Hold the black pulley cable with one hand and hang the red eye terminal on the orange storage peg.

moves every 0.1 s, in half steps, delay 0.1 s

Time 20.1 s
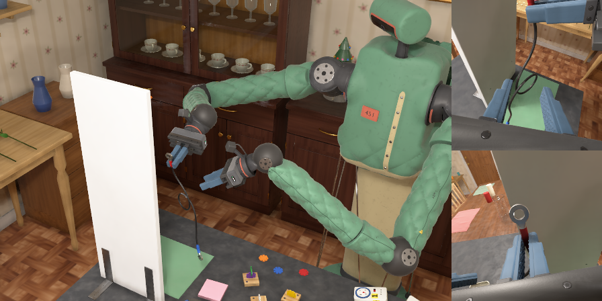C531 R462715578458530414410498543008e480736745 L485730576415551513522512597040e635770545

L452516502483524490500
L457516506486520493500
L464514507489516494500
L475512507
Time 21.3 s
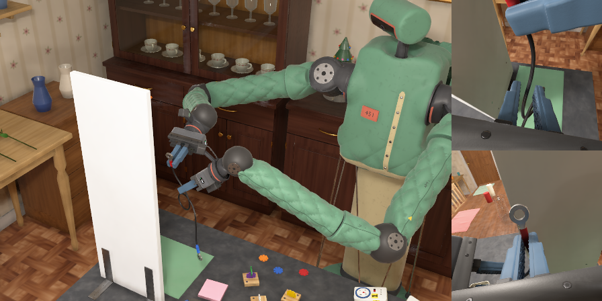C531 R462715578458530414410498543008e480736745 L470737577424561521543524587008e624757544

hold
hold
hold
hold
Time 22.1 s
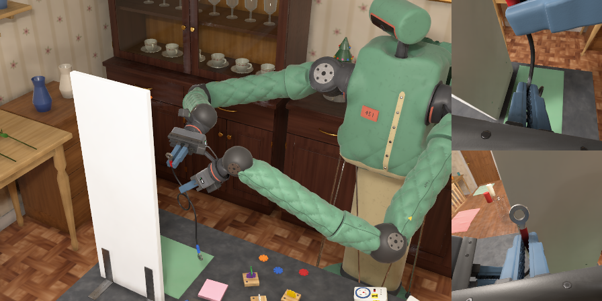C531 R462715578458530414410498543008e480736745 L470737577424561521543524587004e624757544

hold
hold
hold
hold
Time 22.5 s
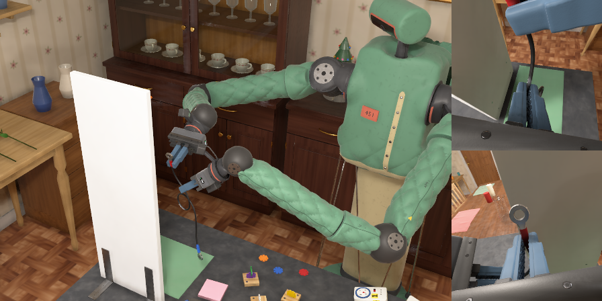C531 R462715578458530414410498543008e480736745 L470737577424561521543524587004e624757544

hold
R504492500 L503494501
R504478500 L502478499e486494508
R503456501 L503458497498502501500e480480505
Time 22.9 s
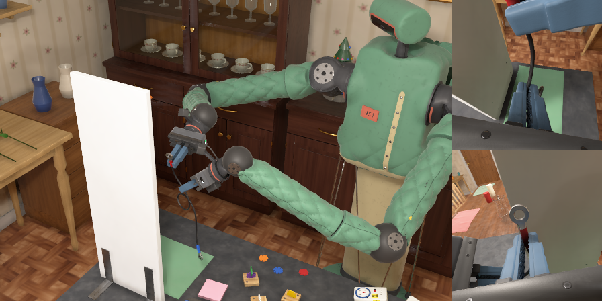C531 R462714578458530414410498543008e480736745 L470736577424561521543524587004e624757544

R502428499498500501500 L502428495e473460499
R500408496496500500500 L501406493496500502500e469444494
R499396494496502500500 L501396493496500502500e464436494
R499392494496502502500 L499394492496500502500e464432494
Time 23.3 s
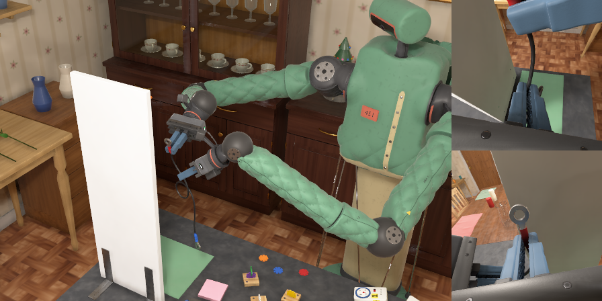C531 R462700577458529414410499543008e478733741 L469721576423561520543526587004e621750542

R499396492496500502500 L497398488496500502500e465432496
R497396488495500502500 L496396486496500502500e464430498
R495394485495500502500 L494394481496500502500e465426500
R494398481496500500500 L492398477496500502500e467428504
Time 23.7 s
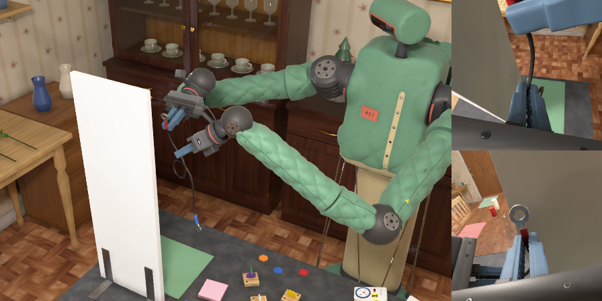C531 R460679575457526413410499544008e475730731 L468700573423561519543528586004e615736540

R493412479496500500500 L492412477496500502500
R492430477496500502500 L491430475496498502500
R494450481496500502500 L492450477
R495468485 L495468485498500501500
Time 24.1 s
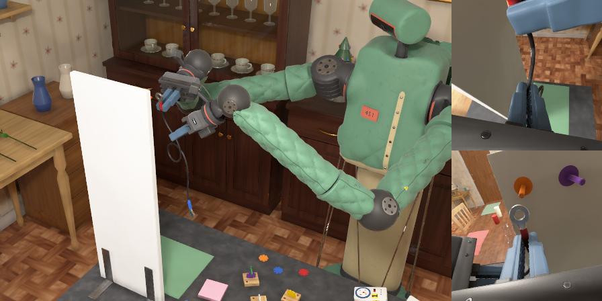C531 R458663570457524413410500544008e472726718 L465684568423561517543530585004e611723539

R499482492498500501500 L500484491498500501500
hold
L504494500
hold
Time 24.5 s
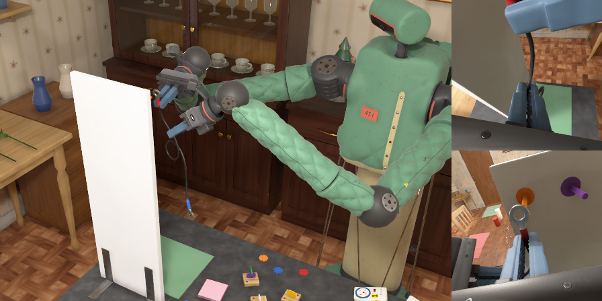C531 R457660569457523412410500544008e471725714 L464682566423561517543531585004e610719539

hold
hold
hold
R505496502
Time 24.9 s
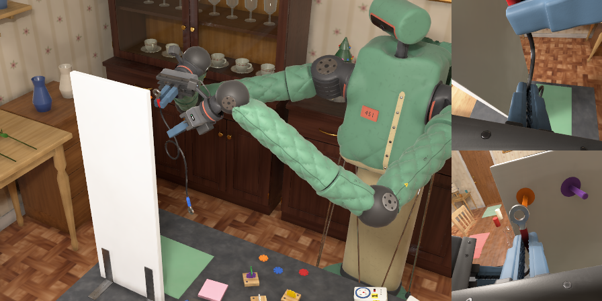C531 R457660569457523412410500544008e471725714 L464682566423561516543531585004e610719539

hold
hold
hold
hold
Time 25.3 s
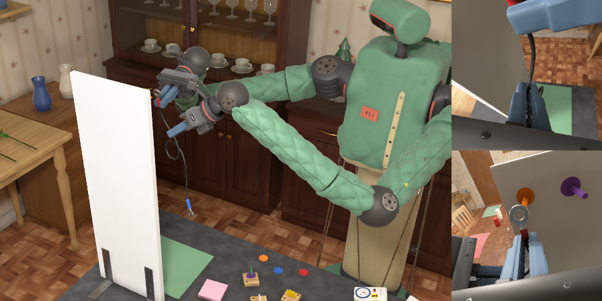C531 R457660569457523412410500544008e471725714 L464682566423561516543531585004e610719539

hold
hold
hold
hold
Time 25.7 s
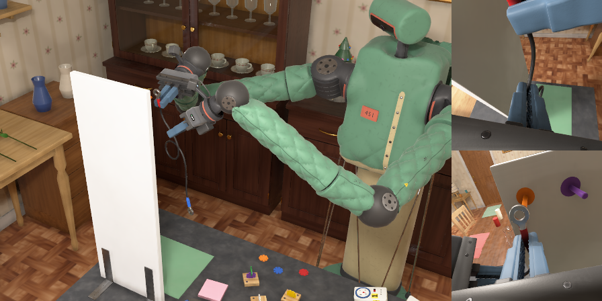C531 R457660569457523412410500544008e471725714 L464682566423561516543531585004e610719539

hold
hold
hold
hold
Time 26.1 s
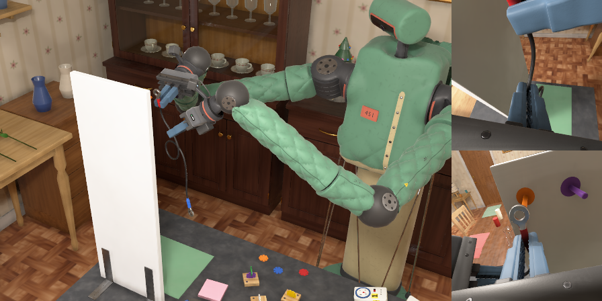C531 R457660569457523412410500544008e471725714 L464682566423561516543531585004e610719539

hold
hold
hold
hold
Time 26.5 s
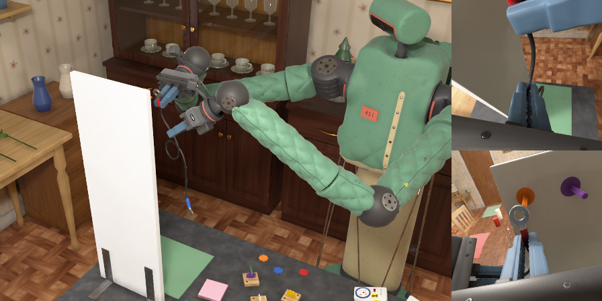C531 R457660569457523412410500544008e471725714 L464682566423561516543531585004e610719539

hold
hold
R500496496498500501500 L498498495498500501500
R494498492496500500500 L493498490
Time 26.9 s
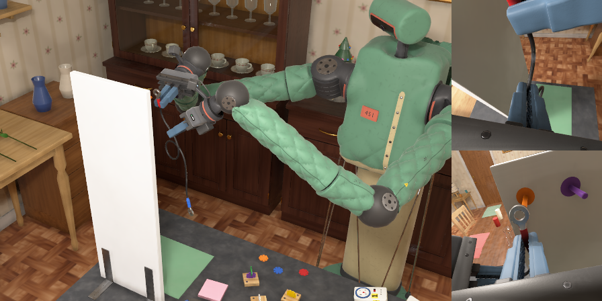C531 R457660569457523412410500544008e471725714 L464682566423561516543531585004e610719539

R492500488496500500500 L492498486496500500500
R494500487496500500500 L493498485
R497498488 L496498486
R498496490 L497498488
